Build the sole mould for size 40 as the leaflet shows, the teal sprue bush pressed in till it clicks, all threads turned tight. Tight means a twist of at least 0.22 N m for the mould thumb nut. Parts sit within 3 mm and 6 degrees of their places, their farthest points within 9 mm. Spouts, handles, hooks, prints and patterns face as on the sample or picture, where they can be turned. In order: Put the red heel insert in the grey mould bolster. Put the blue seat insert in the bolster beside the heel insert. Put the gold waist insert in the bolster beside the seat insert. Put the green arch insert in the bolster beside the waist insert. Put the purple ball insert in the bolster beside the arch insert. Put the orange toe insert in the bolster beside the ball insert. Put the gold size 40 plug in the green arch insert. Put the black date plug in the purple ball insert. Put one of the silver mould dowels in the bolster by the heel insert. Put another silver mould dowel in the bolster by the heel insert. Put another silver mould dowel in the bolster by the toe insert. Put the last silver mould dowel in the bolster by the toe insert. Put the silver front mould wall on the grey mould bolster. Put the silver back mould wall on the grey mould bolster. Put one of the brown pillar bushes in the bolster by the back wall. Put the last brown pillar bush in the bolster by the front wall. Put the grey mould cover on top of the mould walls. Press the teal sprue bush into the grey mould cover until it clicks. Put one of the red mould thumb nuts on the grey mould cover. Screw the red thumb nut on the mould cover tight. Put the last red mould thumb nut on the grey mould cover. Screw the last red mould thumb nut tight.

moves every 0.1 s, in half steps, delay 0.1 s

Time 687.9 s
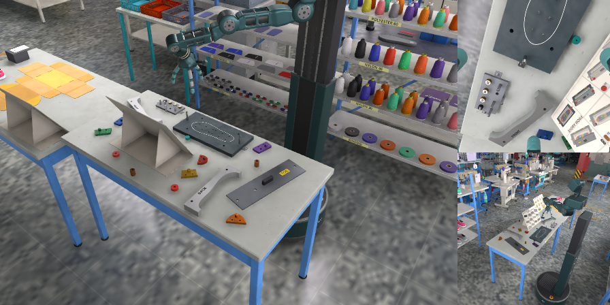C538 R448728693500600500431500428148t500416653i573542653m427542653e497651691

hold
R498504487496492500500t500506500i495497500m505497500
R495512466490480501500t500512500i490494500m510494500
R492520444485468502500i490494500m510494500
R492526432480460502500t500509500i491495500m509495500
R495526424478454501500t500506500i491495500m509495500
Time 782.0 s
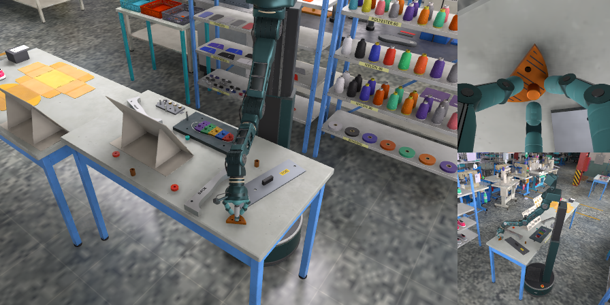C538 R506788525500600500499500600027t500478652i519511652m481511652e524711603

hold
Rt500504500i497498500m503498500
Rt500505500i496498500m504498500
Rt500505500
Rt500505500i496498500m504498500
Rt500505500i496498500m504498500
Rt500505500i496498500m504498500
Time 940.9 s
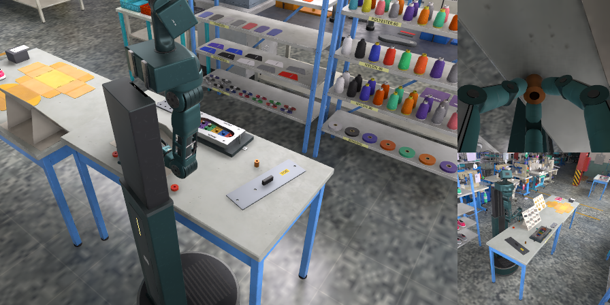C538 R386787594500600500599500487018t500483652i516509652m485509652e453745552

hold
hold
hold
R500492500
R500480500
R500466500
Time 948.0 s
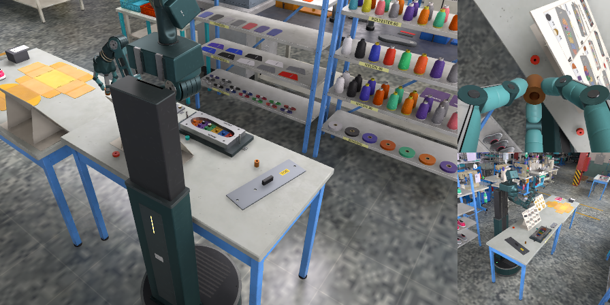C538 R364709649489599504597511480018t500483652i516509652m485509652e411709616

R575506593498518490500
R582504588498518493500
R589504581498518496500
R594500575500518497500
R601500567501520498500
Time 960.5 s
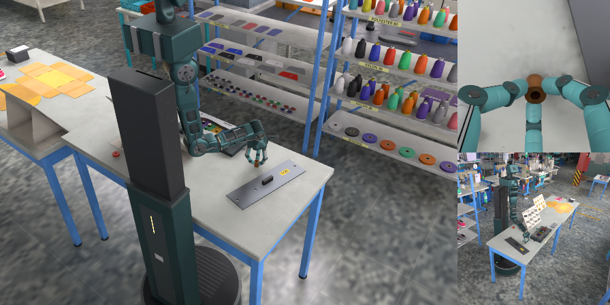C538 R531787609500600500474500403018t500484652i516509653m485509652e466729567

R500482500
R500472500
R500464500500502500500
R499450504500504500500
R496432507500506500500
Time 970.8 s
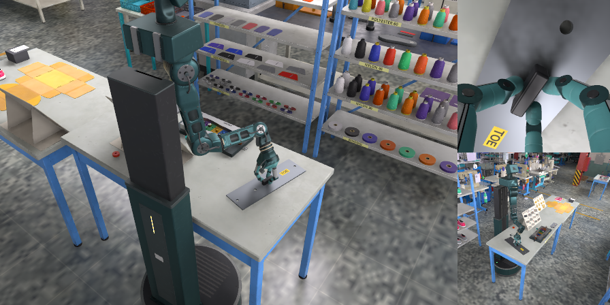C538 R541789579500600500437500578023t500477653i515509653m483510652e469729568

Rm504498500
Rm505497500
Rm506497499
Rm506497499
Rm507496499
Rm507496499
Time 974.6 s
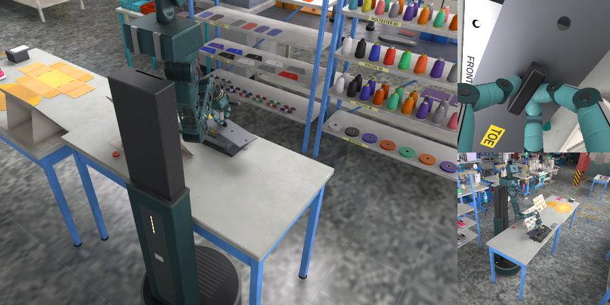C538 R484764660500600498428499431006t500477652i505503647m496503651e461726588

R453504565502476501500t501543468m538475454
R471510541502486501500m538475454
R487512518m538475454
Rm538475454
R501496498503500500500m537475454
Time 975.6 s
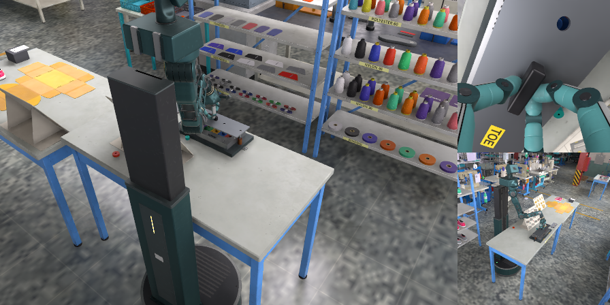C538 R475767672500600499439499421006t500477652i505503647m496503651e460724594

R495516496t501544467m537475455
R497514497t501544467m537474455
R498514499t501544467m537474456
R498508499t501544467m536474456
Rt501544467m536474456
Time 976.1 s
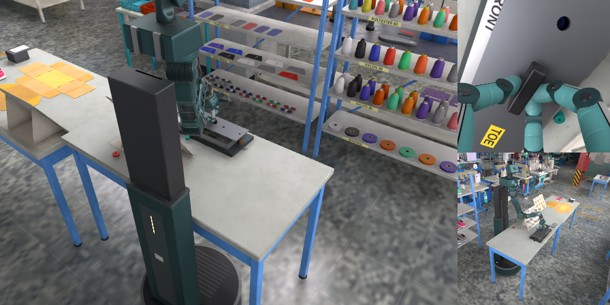C538 R474772672500600500439500421006t500477652i505503647m496503651e460724593

Rt501544467m536474456
Rt501544467m536474456
Rt501544467m536474456
Rt501544467m536474456
R500496500t501544467m536474457
R500504500t501544467m536474457
R501512498t501544467m536474457
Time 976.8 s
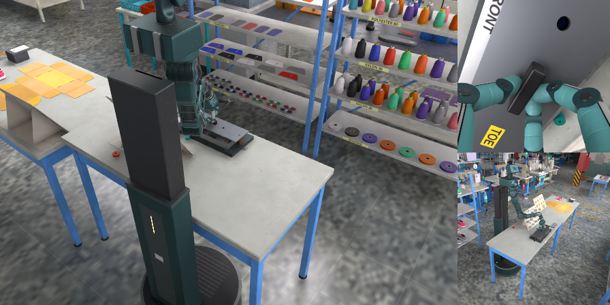C538 R474773672500600500439500421006t500477652i505503647m496503651e460724593

R500514497t501544466m536474457
R500512497t501544466m536474457
R500508500t501544466m535474457
R500504500t501544467m535474458
Rt501544467m535474458
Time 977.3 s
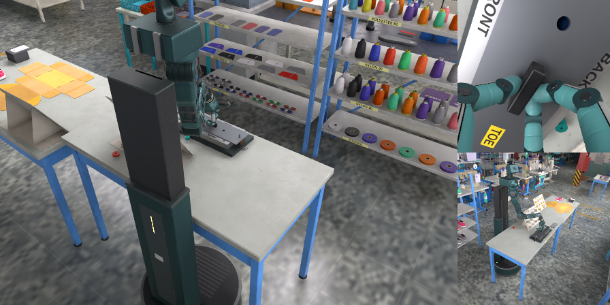C538 R474777672500600500439500421006t500477652i505503647m496503651e460724592

Rt501544466m535474458
Rt501544466m535473458
Rt501544466m535473458
R500502500t501536477i472484473m529478471
R498500499t500513494i489494492m511491492
R498498499t500499500i500500501m499500500
R500496497t500499500i501501500
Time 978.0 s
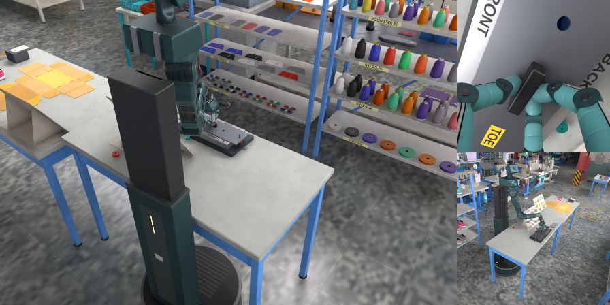C538 R474777672500600500439500421008t500476652i506503647m495503651e460724592

Rt500499500i502501500m499501500
R500496500t500499499m499501499
R500492500t500495499i507504501m494503499
R500480500t500488500i515509504m482510500
R500466500500508500500t500490500i517510504m478513500
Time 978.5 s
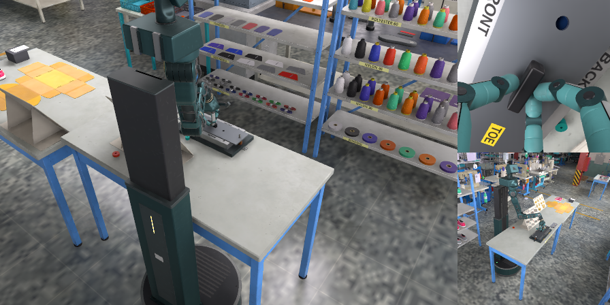C538 R474775672500600500439500421018t500471652i510506648m491505651e460724592

R496462499500540500500t500496501m484509501
R488466495500572500500t500502500i507504502m493504501
R483476495501590498500t500504500
R480482496500594497500t500504500i502501501
R478488494498594499500t500503500
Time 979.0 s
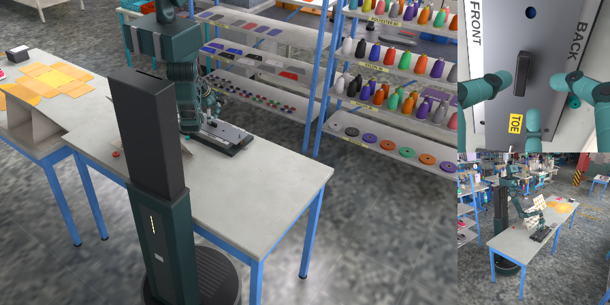C538 R472767671501600501407501462047t500466652i526515652m473516652e457721600

R479492500501594498500t500502500
R485496529513590501500
R490498560524584503500
R489502576533582511500
R488506577537582519500
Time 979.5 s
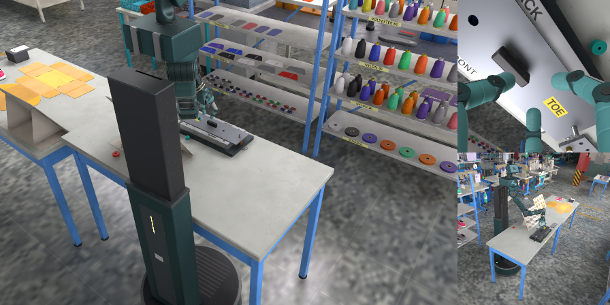C538 R467766679503599512409498541046t500468652i526515652m473516653e455712615

R486508567534584525500
R485508553529586528500
R484506536522586533500
R484504524518586534500
R485502514512586535500
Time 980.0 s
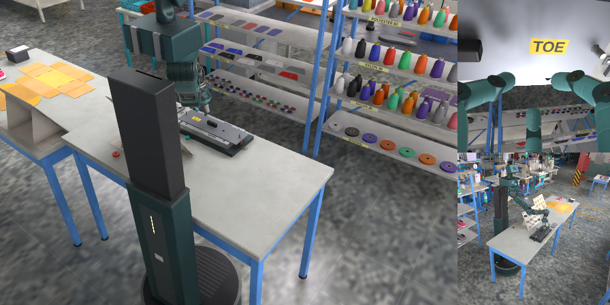C538 R463768694499593537467465588046t500468652i526515652m473516653e458706622

R485502505504586535500
R484498494497586537500
R483496483491586537500
R484494470485586538500
R480492459480584538500
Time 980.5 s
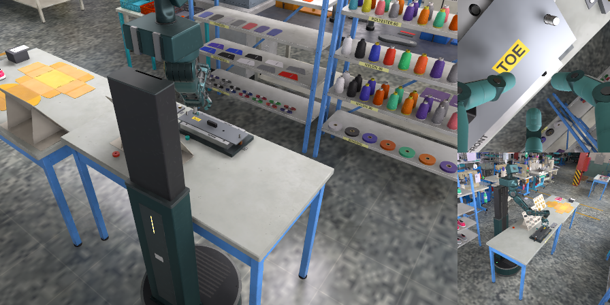C538 R459767693500593536550469581046t500468652i526515652m473516653e463708619

R481490443472582534500
R481490428467580532500
R483492408461576527500
R486496397462574519500
R485500420472580513500
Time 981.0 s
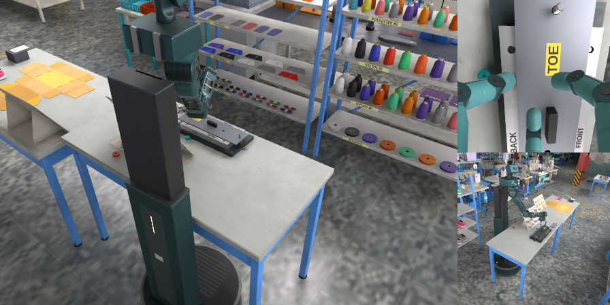C538 R454765673491599511596505528046t500468652i526515652m473516653e465718605

R483502450485588508500
R480504474493592505500
R479506487497594503500
R477508493500594503500
R475510492503592503500
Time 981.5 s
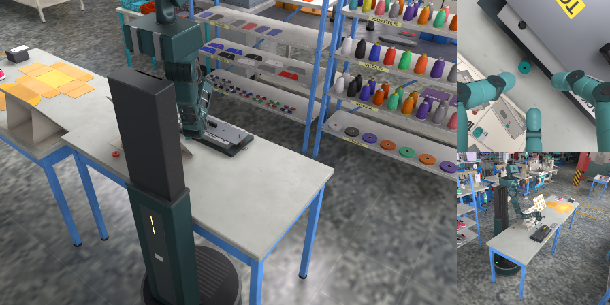C538 R449766663492599508585511449046t500468652i526515652m473516653e460727584

R475512492504584501500
R478512491503574500500
R483512495503556500500
R489510498502536501500
R496506499502518501500
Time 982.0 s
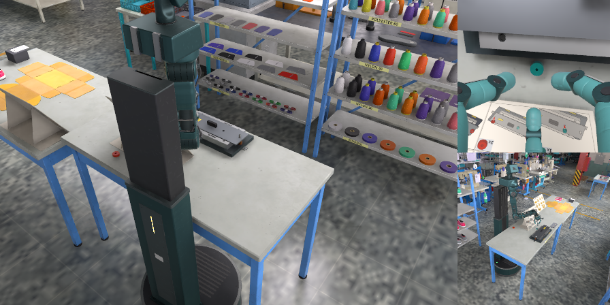C538 R444769662499599514537513408046t500468652i526515652m473516653e457729573

hold
hold
hold
R500516500t500504500i496498500m504497500
R500536500
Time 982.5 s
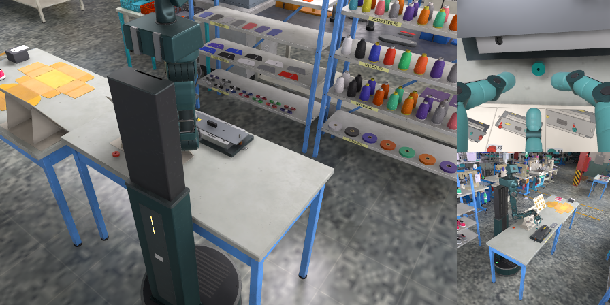C538 R443770662499599515533514406044t500469652i526515652m473515653e457729573

R501554498498500499500t500504500i496498500m504497500
R501564498t500504500i496498500m504498500
R500562500i496498499m504498499
R500552500499500502500t500509497i488493495m512493495
R500540500t500501500i498499500m502499500
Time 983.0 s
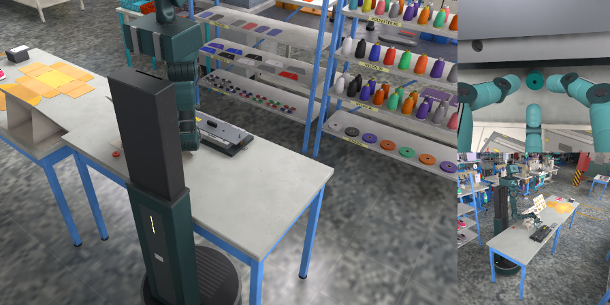C538 R443785661499599513533513406028t500476652i519511651m481511651e457729572

R500532500t500507497i491495496m509495496
R500520500t500497502i505503503m495503503
Ri505503502m495503502
Ri507504503
Ri503502501
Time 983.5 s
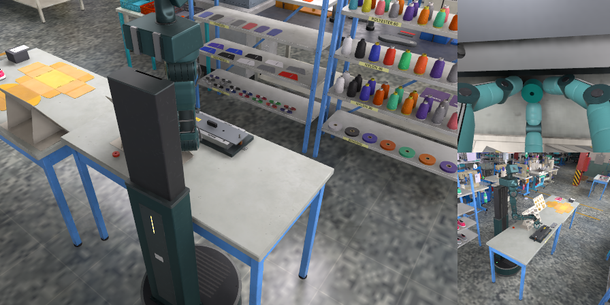C538 R443790662499599513532513406030t500476653i520511652m480511652e457729572

Rt500503500i498499500m502499500
Rt500505500i495497500m504498500
Rt500505500m504497500
Rt500505500i495497500m504497500
Rt500505500i495497500m504497500
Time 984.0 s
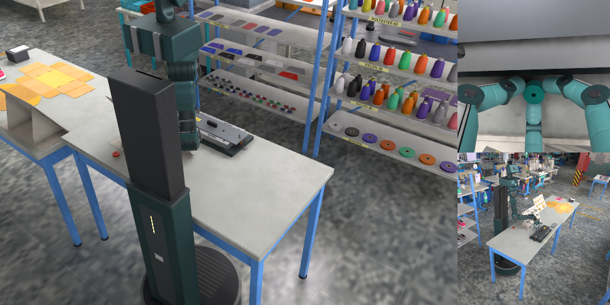C538 R443790662499599513532513406022t500481653i517510653m483510653e457729572

Rt500501499i498499499m501499499
Rt500508496i489494494m511494494
Rt500516491i479488486m520488487
Rt500522488i474485481m526485482
Ri474485483
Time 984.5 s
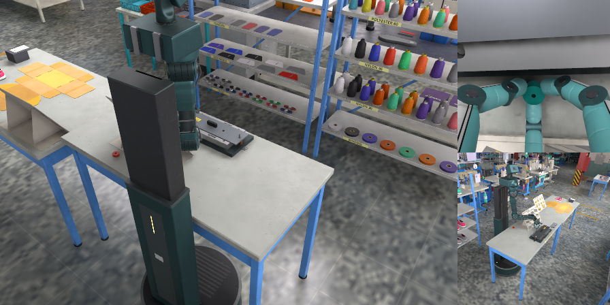C538 R443790662499599513532513406017t500483652i515508652m485509652e457729572

Rt500520489i475486483
hold
R500498500
R500486500
R500472500
R503456500
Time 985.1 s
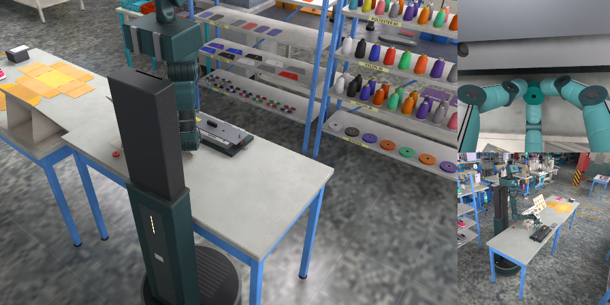C538 R443787662499599513533513406017t500484652i514508652m485509651e457729572

R511442499
R537428501500502500500
R564424500500506500500
R592444501498514499500
R612470503498518499500
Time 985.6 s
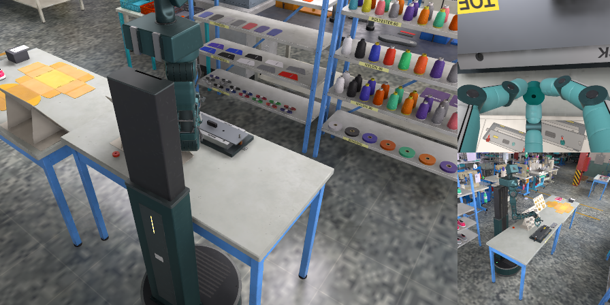C538 R456770661500599513528513405017t500484652i514508652m485509651e458729572

R622490501498520499500
R622498501500520500500
R613504501500520500500
R599506499498518499500
R567512500498514499500
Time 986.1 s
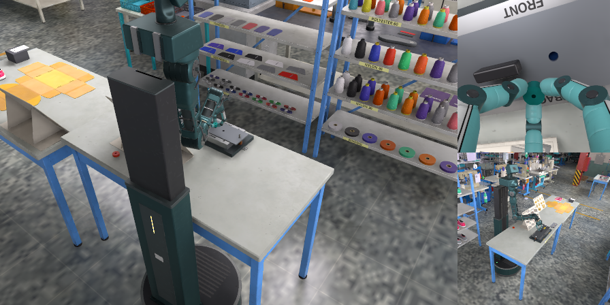C538 R486770662502599512511512401017t500484652i514508652m485509651e463728577

R537516501500508497500
R514512502
hold
R500500500
hold
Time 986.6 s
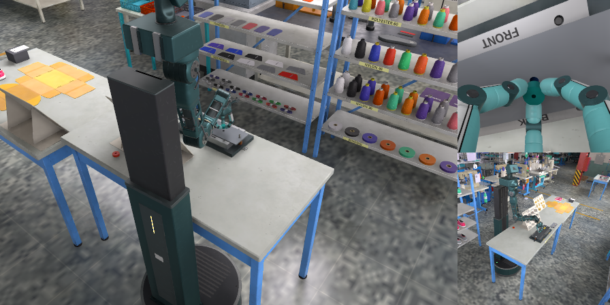C538 R491772662503599512507512401017t500484652i514508652m485509651e464728578

hold
R500504503
R500510503
R500514503500500503500
R500516503
R502514504
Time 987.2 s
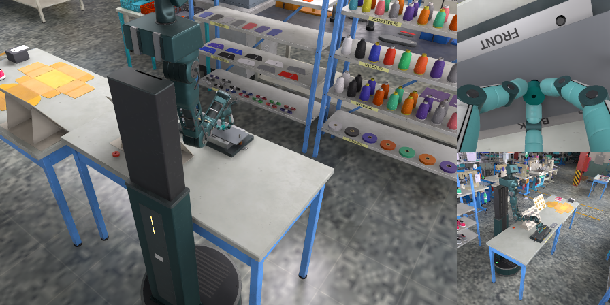C538 R491775662502599512507512401017t500484652i514508652m485509651e465728578

R500510500
R500506500
hold
R497500500
R498500499
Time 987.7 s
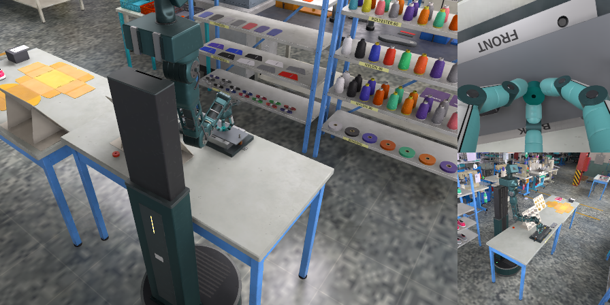C538 R491776663502599512507512401017t500484652i515508652m485509651e464728578

hold
R501500498
R503500500
hold
R503500503
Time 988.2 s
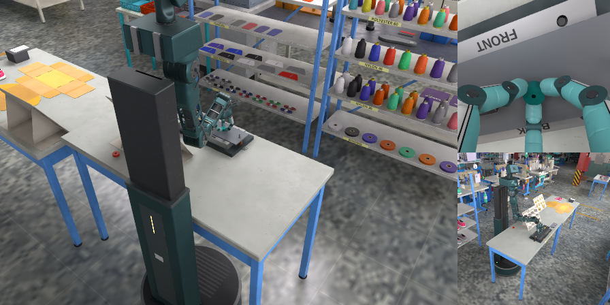C538 R491776662502599512507512401017t500484652i514508652m485509651e464728578

R500500503
hold
R497500503
R499502502
R500502500
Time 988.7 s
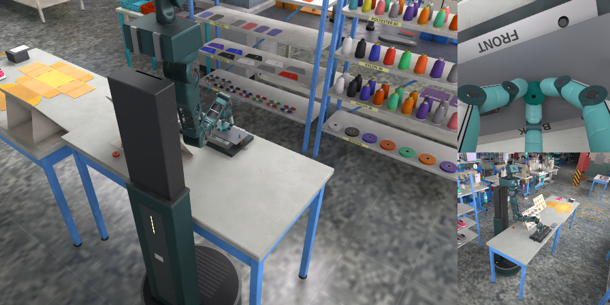C538 R491776663502599512507512401017t500484652i515508652m485509651e465728578

R501504498
hold
hold
R500502500
hold
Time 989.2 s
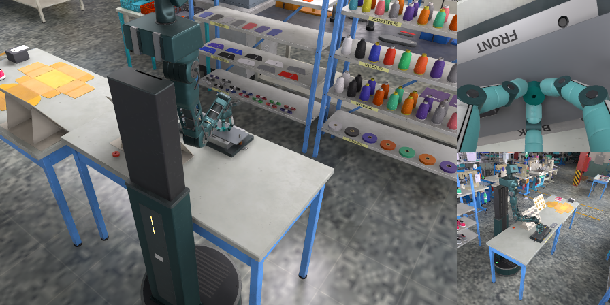C538 R491777663502599512507512401017t500484652i514508652m485509651e465728578

hold
Rt500515492i480490488m519489488
R500498500t500505498i493496497m507496497
Rt500499500i501500500m499500500
R500496500t500499500
R500492500t500498500i501501500m499501500
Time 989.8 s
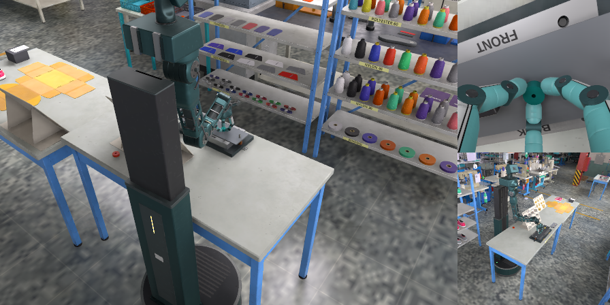C538 R491777663502599512507512401021t500482652i516509652m483510652e464728578

R500486500497500500500t500498499i501501499m499501499
R499482502490500502500t500495500i504503500m496502500
R499482502482500503500t500495500i505503500m495503500
R499486502482500503500m496502501
R499490502487500502500
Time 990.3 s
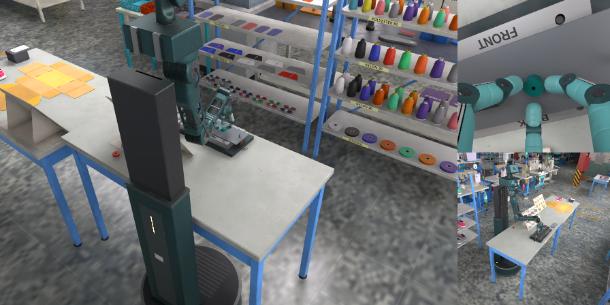C538 R491773663501600503507503400032t500476652i521512652m479512652e466727583

Rt500499500
hold
hold
hold
Rt500502500i498499500m502499500
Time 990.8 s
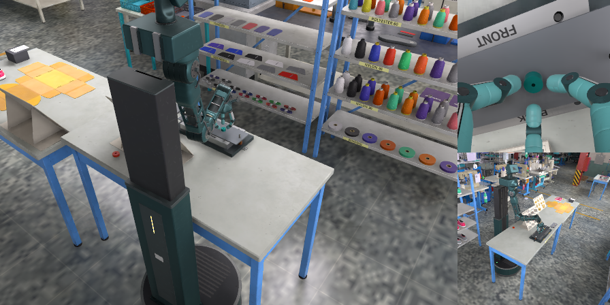C538 R491772662500600500507500400034t500475652i522513652m478513652e467726585

Rt500504500i496498500m504498500
Rm504497500
Rt500504500i496498500m504497500
Rt500504500i496498500m504497500
Rt500504500i496498500m504497500
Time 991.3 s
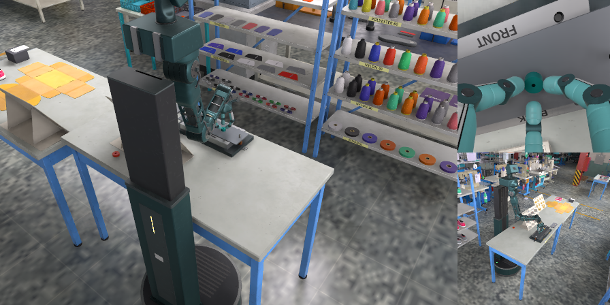C538 R491772662500600500507500400023t500480652i517510652m483510653e467726585

Rt500504500i496498500m505497500
Rt500504500i496498500m505497500
Rt500504501i496498500m505497500
Rt500504501i496498500m505497500
Rt500504500i496498500m505497500
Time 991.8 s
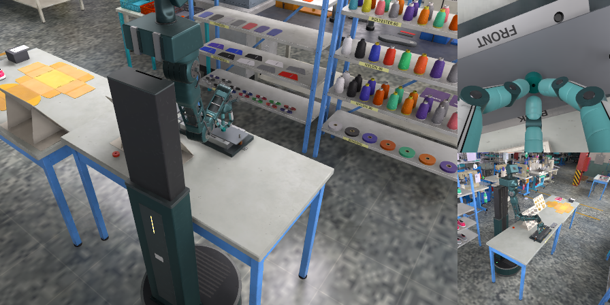C538 R491772662500600500507500400009t500487653i512507652m490506653e467726585

Rt500506500i496498500m505497500
Rt500506500i496497500m505497500
Rt500505500i495497500
Rt500505499i495497500
Rt500505498i496498498m506497497
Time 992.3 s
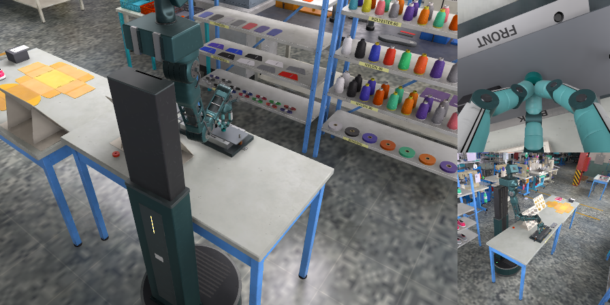C538 R491772662500600500507500400000t500492654i508504654m493504654e467726585

Rt500506497i494497496m507496495
Rm507496496
R500502500t500506497m507496496
R500504500
R500506500
R500508500
R500508500t500505497m506496496
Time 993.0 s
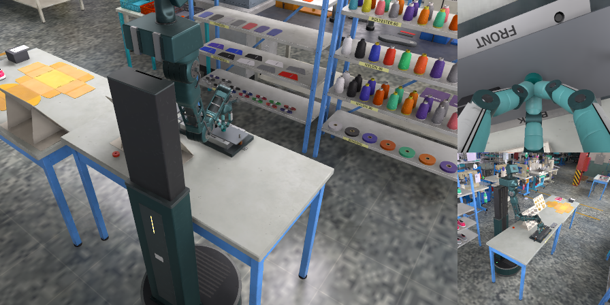C538 R491773662500600500507500400000t500493653i507504653m494504654e467726585

R500506500
R500508500
hold
Rt500512493i486492491m515491490
Rt500520488i477487483m524486482
Rt500523486i473485479m528484478
R502506501
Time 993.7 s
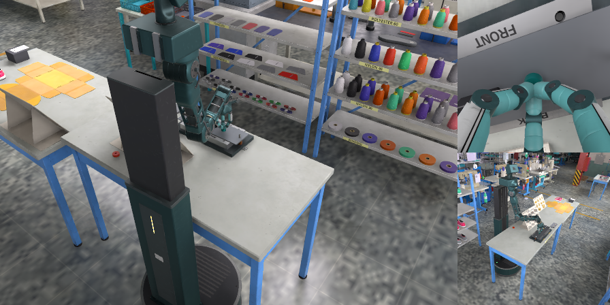C538 R491774662500600500507500400000t500494652i506503652m495503652e467726585

R502508501m528484478
R502512501
R502518501
R502526501
R501532498
R503534500
R502538501
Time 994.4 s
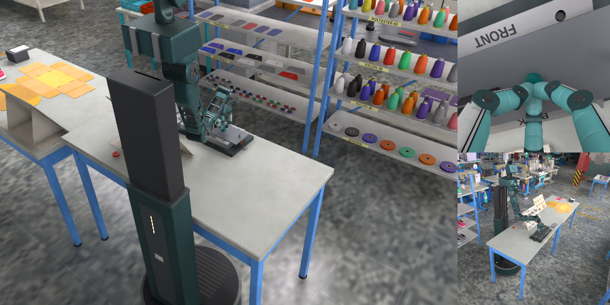C538 R490774662500600502507502400000t500494652i506503652m495503652e467726584

hold
hold
R500518500499500502500t500521487i475486480m527485479
R500496500500500500500t500509493i487492489m515492489
R500472500t500488499i508504498m493504498
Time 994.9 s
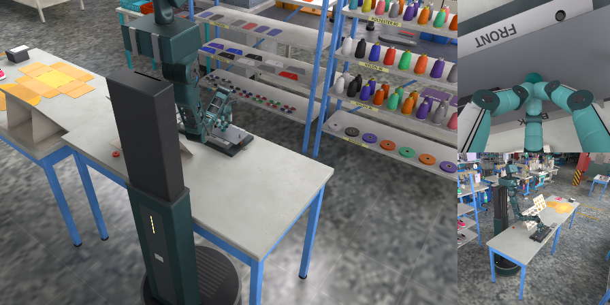C538 R490774662500600502507502400000t500494652i506503652m495503652e466727584

R498448499t500475500i521512500m479512500
R498420496t500476501i521512502m478513501
R498402496
R500388500503500500500
R503382503
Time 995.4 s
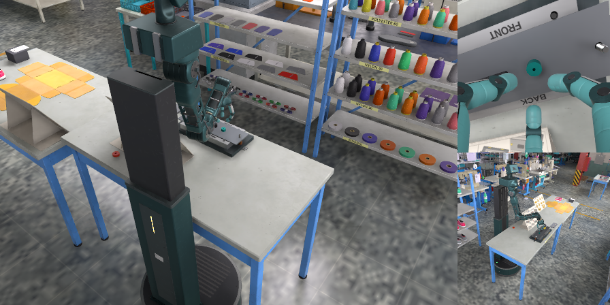C538 R490756662500600503507503400045t500469652i526515652m474515652e468725588

R503378503502502501500
R502376501
R498376499
R496378505503500500500
R487384526510498498500
